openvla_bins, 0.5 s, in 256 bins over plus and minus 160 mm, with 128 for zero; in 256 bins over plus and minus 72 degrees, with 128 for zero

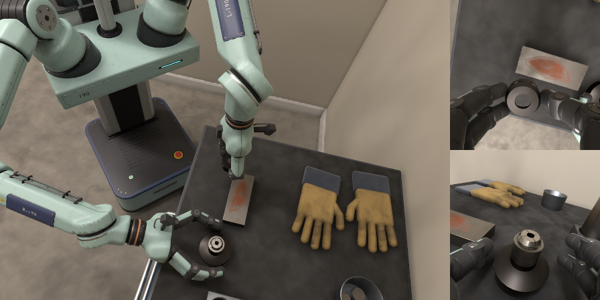R -25 234 766, 92 25 30, 1 76 -65, 96, tips 0 -56 177, 15 67 179, -15 58 178. L 17 30 805, -8 53 85, 13 85 -52, 41, tips 0 31 176, 15 -32 178, -15 -32 178. Camera 816, 8 -53 -85

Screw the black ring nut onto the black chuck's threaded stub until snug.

127 136 140 129 128 128 162 128 128 128 128 128 128 128 128 128 128 128 128 128 128 128 44 128 128 128 128 128 128 128 128 128
